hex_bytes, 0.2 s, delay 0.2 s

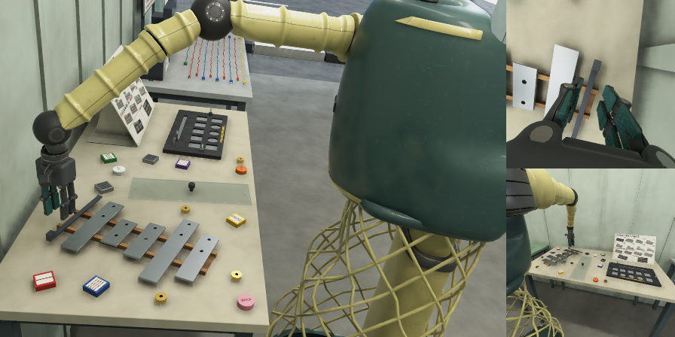R -416 749 1024, 1 100 0, -96 1 29, 36. Base. Camera 835, 6 48 87, 99 -13 0

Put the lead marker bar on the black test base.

800800800800800800AD9800800800
